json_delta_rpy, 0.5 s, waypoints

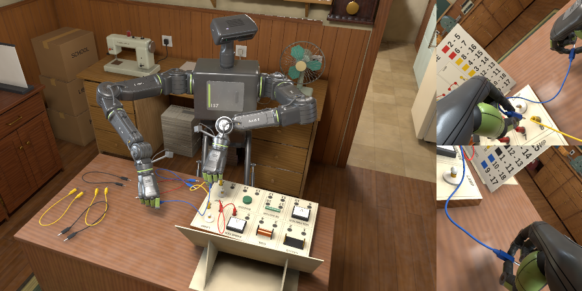R 527 -241 836, -3 2 -100, 93 37 -2, 1, tips 18 34 106, 19 57 107, 7 44 63, -10 42 56, -22 42 51. L 489 -31 939, 0 2 -100, -95 31 1, 0, tips 15 -36 125, 16 -57 126, 6 -45 63, -10 -42 56, -22 -42 51. Base. Camera 1494 65 1827, -81 -6 -58, -8 100 1

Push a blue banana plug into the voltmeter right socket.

{"right": {"position": {"x": -33.5, "y": 84.8, "z": 62.7}, "rotation": {"roll": 8.9, "pitch": 12.4, "yaw": 6.9}, "grip": 0.00, "thumb": {"thumb_x": 1.2, "thumb_y": 10.8, "thumb_z": -5.8}, "index": {"index_x": 2.2, "index_y": -9.2, "index_z": -5.2}, "middle": {"middle_x": 0.0, "middle_y": 0.0, "middle_z": -0.1}, "ring": {"ring_x": 0.3, "ring_y": -0.2, "ring_z": 0.0}, "little": {"little_x": 0.6, "little_y": -0.9, "little_z": 0.7}}, "left": {"position": {"x": -22.3, "y": 135.0, "z": -0.3}, "rotation": {"roll": 2.4, "pitch": -0.8, "yaw": -16.4}, "grip": 0.01, "thumb": {"thumb_x": 3.3, "thumb_y": -25.5, "thumb_z": -10.0}, "index": {"index_x": 5.0, "index_y": 25.3, "index_z": -11.1}, "middle": {"middle_x": 0.0, "middle_y": 0.0, "middle_z": -0.1}, "ring": {"ring_x": -0.2, "ring_y": -0.2, "ring_z": -0.1}, "little": {"little_x": 0.4, "little_y": 0.0, "little_z": -0.2}}}
